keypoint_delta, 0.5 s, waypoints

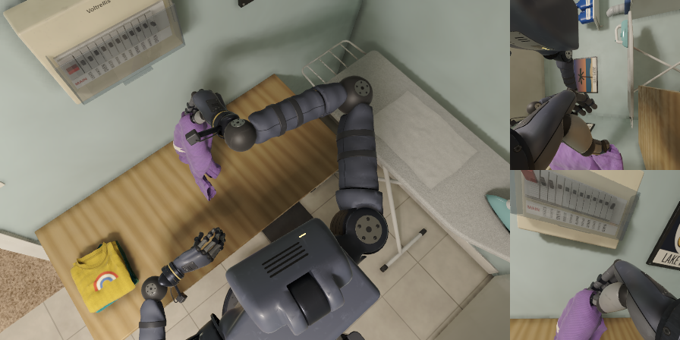R -172 793 491, -52 83 21, -26 -39 89, 0, tips 15 37 125, 21 51 126, 3 46 124, -13 47 122, -28 49 110. L -136 1073 220, 28 33 90, -87 49 9, 65, tips 15 -7 124, 21 -87 125, 4 -87 125, -13 -87 122, -28 -89 109. Base. Camera 1266, 0 92 38, 100 0 0

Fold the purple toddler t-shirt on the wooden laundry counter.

R500500500t505535483i498479490m502493496l500501500 L504506501503490505505495497t500500500i500500500m500500500r500501500l500500500
